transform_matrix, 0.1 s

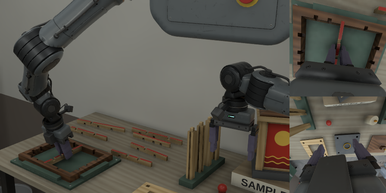R 121 16 178, 0 0 -100, 0 -100 0, 94. L 106 602 28, 30 -4 -95, -12 -99 0, 19. Base. Camera -860 -285 660, 82 48 -31, 51 -86 0
right matrix: 1.000 0.000 0.000 0.121 0.000 -1.000 0.000 0.016 0.000 0.000 -1.000 0.178; gripper: 0.094
left matrix: 0.945 -0.118 0.304 0.106 -0.112 -0.993 -0.039 0.602 0.307 0.002 -0.952 0.028; gripper: 0.019
base: 0.000 0.000 0.000

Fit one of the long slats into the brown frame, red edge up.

left matrix: 0.945 -0.118 0.304 0.106 -0.112 -0.993 -0.036 0.603 0.306 0.000 -0.952 0.031
